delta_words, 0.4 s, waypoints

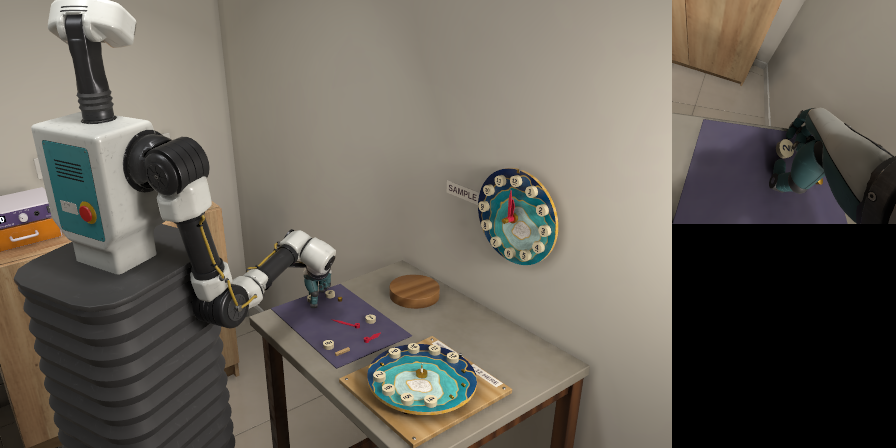R -98 929 1551, -1 100 0, -12 -1 99, 22, tips 17 21 107, 17 73 108, 6 44 74, -10 40 66, -21 40 59. Base. Camera 1729, -1 41 91, 100 4 0

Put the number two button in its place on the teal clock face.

R right 0 tipaway 0 close 7t500505500i500495500m500500499r500500500l500500499 B500500500
